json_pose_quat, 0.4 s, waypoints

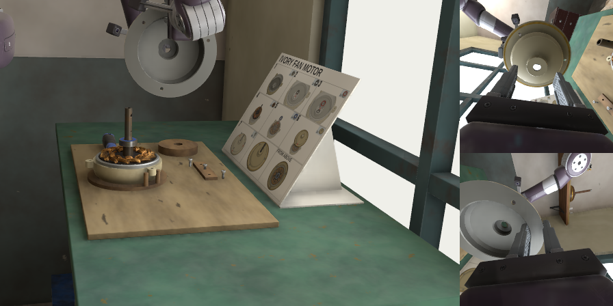R 444 -32 1179, 0 100 -2, -2 2 100, 27. L 445 70 1102, 0 -100 0, -2 0 -100, 70. Base. Camera 199 -1208 1238, 29 92 -27, 96 -29 6
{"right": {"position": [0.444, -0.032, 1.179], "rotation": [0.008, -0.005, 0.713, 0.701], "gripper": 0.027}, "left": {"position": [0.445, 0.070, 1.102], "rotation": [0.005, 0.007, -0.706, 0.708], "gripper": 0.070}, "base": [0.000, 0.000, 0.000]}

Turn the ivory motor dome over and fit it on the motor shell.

{"right": {"position": [0.444, -0.032, 1.180], "rotation": [0.008, -0.006, 0.711, 0.703], "gripper": 0.000}, "left": {"position": [0.444, 0.018, 1.101], "rotation": [-0.001, 0.010, -0.707, 0.707]}}
